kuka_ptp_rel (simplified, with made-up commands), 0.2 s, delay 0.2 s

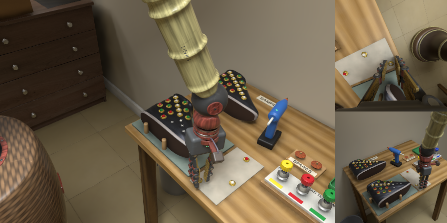R joints 18 37 20 99 0 23 -96, 559 -170 38, 0 0 -100, -98 21 0, 24. Torso joints 265. Camera 226 -577 694, 38 68 -63, 88 -48 0

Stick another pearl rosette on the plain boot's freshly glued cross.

PTP_REL {A1 -0.11, A2 -0.05, A3 0.02, A4 0.04, A5 0.00, A6 -0.01, A7 0.11}
